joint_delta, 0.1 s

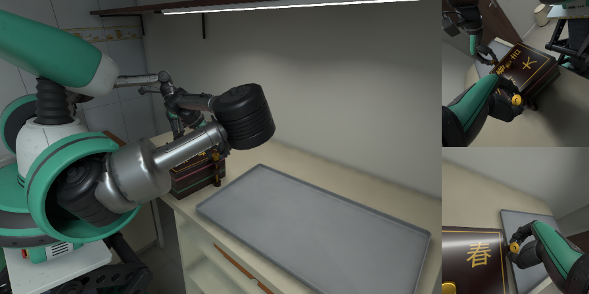R joints 127 32 -104 119 77 -97 120, 467 -79 120, -1 1 -100, 81 -58 -1, 18, tips 16 31 124, 24 63 125, 5 65 125, -10 43 56, -22 42 51. L joints 116 57 -99 97 132 -76 -68, 478 163 119, 1 0 -100, 25 97 0, 18, tips 16 -31 124, 24 -65 126, 6 -63 125, -10 -43 56, -22 -42 51. Torso joints 188. Base. Camera -15 -643 529, 60 66 -46, 73 -68 -3

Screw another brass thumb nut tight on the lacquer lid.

R504452494453554443611485t501514496i498492498m500492498r500500500l501499500 L484456517446521417388485t499486496i499508498m500506498r500500500l500500500 B500500500
